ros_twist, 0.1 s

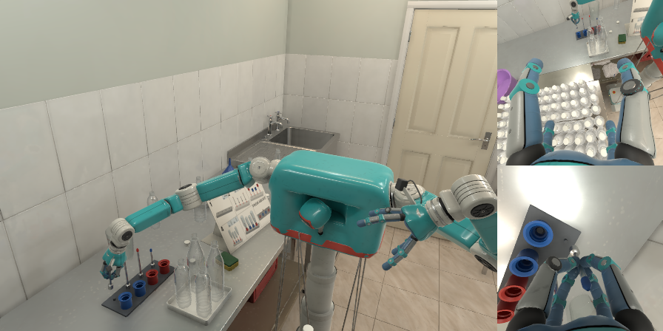R 506 -686 130, 17 -27 -95, -24 -94 23, 4, tips 0 -9 123, 9 0 122, 0 8 123, -9 0 122. L 457 227 577, 7 -74 -67, -85 -39 34, 126, tips 0 73 123, 73 0 123, 0 -73 123, -73 0 123. Base. Camera 1203 268 1041, -82 -43 -39, -47 88 1

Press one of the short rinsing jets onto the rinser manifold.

right_twist: {linear: {x: 0.001, y: -0.005, z: 0.247}, angular: {x: 0.00, y: 0.00, z: 0.00}}
right_gripper: {position: 0.000}
right_thumb: {thumb_x: 0.000, thumb_y: 0.000, thumb_z: 0.000}
right_index: {index_x: 0.000, index_y: 0.000, index_z: 0.000}
right_middle: {middle_x: 0.000, middle_y: 0.000, middle_z: 0.000}
right_ring: {ring_x: 0.000, ring_y: 0.000, ring_z: 0.000}
left_twist: {linear: {x: 0.000, y: 0.000, z: 0.000}, angular: {x: 0.00, y: 0.00, z: 0.00}}
left_gripper: {position: 0.126}
left_thumb: {thumb_x: 0.000, thumb_y: 0.000, thumb_z: 0.000}
left_index: {index_x: 0.000, index_y: 0.000, index_z: 0.000}
left_middle: {middle_x: 0.000, middle_y: 0.000, middle_z: 0.000}
left_ring: {ring_x: 0.000, ring_y: 0.000, ring_z: 0.000}
cmd_vel: {linear: {x: 0.000, y: 0.000}, angular: {z: 0.00}}
